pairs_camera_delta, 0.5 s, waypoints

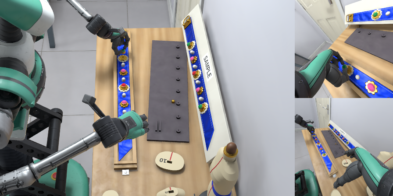R -75 94 1344, -25 38 89, 77 -49 42, 96, tips 15 -12 123, 21 106 124, 4 106 125, -13 107 122, -28 104 102. L -104 -195 1935, 15 76 64, -49 61 -62, 8, tips 18 -31 107, 18 -61 108, 6 -45 63, -10 -42 56, -22 -42 51. Base. Camera 1305, 2 -70 -71

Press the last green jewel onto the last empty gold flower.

R: position x=+0 y=+0 z=+0 thumb thumb_x=+0 thumb_y=+0 thumb_z=+0 | L: position x=-1 y=+18 z=+18 grip=-8 thumb thumb_x=-1 thumb_y=-6 thumb_z=-4 index index_x=+2 index_y=+8 index_z=-5 middle middle_x=+0 middle_y=+1 middle_z=+0 ring ring_x=+0 ring_y=+1 ring_z=+1 little little_x=+1 little_y=+1 little_z=+1 | base forward=+0 left=+0 turn_left=+0.0
